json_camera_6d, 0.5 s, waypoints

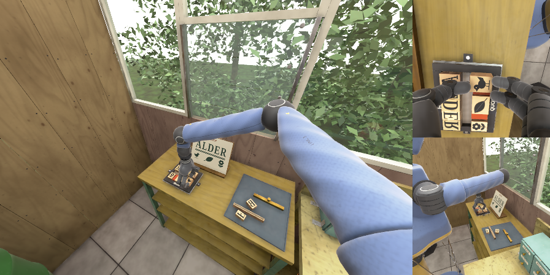R -114 278 889, 1 81 58, -47 52 -71, 38, tips 0 -31 159, 15 29 160, -15 29 160. Camera 1653, 0 -81 -58
{"arm": {"position": [-0.114, 0.278, 0.889], "rotation": [0.881, 0.268, -0.390, -0.473, 0.517, -0.714], "gripper": 0.038, "thumb": [0.000, -0.031, 0.159], "index": [0.015, 0.029, 0.160], "middle": [-0.015, 0.029, 0.160]}}

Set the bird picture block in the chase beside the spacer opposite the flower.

{"arm": {"position": [-0.116, 0.282, 0.893], "rotation": [0.881, 0.286, -0.377, -0.472, 0.507, -0.721], "gripper": 0.023, "thumb": [0.000, -0.026, 0.157], "index": [0.015, 0.026, 0.159], "middle": [-0.015, 0.025, 0.159]}}
